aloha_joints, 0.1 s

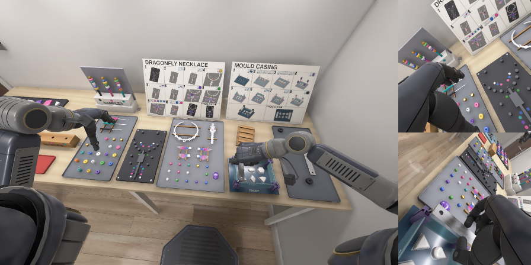R joints 67 69 -106 105 98 -50 -67, 398 -133 92, 17 8 -98, -3 100 8, 9, tips 18 30 107, 18 62 108, 7 45 63, -10 43 56, -22 42 51. L joints 89 53 -62 119 58 -92 9, 404 369 230, 0 0 -100, -100 0 0, 96, tips 15 12 123, 21 -106 124, 4 -106 125, -13 -107 122, -28 -104 102. Torso joints 661. Base. Camera 107 7 664, 60 5 -80, 9 -100 0
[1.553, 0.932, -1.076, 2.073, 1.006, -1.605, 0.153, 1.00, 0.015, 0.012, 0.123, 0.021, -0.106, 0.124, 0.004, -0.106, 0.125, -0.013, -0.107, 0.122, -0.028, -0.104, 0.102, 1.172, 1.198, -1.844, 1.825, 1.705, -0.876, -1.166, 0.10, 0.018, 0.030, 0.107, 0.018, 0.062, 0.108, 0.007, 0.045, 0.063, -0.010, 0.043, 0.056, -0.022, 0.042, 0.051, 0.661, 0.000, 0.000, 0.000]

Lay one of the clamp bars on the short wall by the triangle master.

[1.553, 0.932, -1.076, 2.074, 1.006, -1.605, 0.153, 1.00, 0.015, 0.012, 0.123, 0.021, -0.106, 0.124, 0.004, -0.106, 0.125, -0.013, -0.107, 0.122, -0.028, -0.104, 0.102, 1.159, 1.187, -1.862, 1.848, 1.671, -0.858, -1.133, 0.00, 0.018, 0.036, 0.103, 0.019, 0.054, 0.105, 0.007, 0.044, 0.063, -0.011, 0.043, 0.055, -0.021, 0.041, 0.052, 0.661, 0.000, 0.000, 0.000]
